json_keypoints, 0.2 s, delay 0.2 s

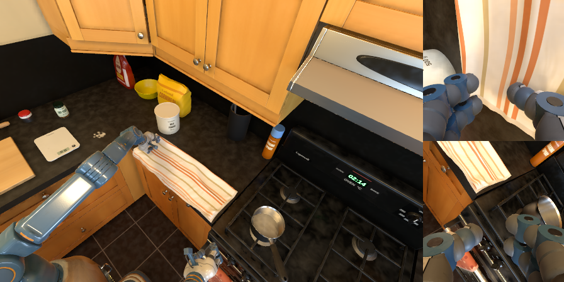R 465 -202 1076, 77 28 -57, 61 -59 53, 24, tips 0 -24 116, 15 23 118, -15 23 118. L 685 425 967, 54 13 -83, -80 -21 -56, 28, tips 0 26 116, 15 -25 117, -15 -24 118. Camera 296 -293 1870, 53 41 -74, 67 -74 8
{"right": {"points": [373.0, -235.2, 1145.2, 452.2, -188.6, 1064.9, 478.8, -214.6, 1088.0], "thumb": [0.0, -23.6, 116.0], "index": [15.2, 22.5, 117.6], "middle": [-15.1, 22.9, 117.6]}, "left": {"points": [620.7, 408.7, 1066.4, 666.1, 419.8, 953.3, 704.9, 429.8, 980.2], "thumb": [0.0, 26.4, 116.2], "index": [15.3, -24.9, 117.3], "middle": [-15.2, -24.2, 117.8]}}

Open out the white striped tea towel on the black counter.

{"right": {"points": [372.9, -235.1, 1145.2, 452.1, -188.5, 1064.9, 478.7, -214.6, 1088.0], "index": [14.5, 23.1, 117.3], "middle": [-15.2, 22.8, 117.6]}, "left": {"points": [622.7, 408.0, 1045.0, 668.3, 419.1, 931.9, 707.2, 429.2, 959.0], "thumb": [0.0, 26.2, 116.1], "index": [15.0, -25.3, 116.7], "middle": [-15.3, -24.0, 117.9]}}
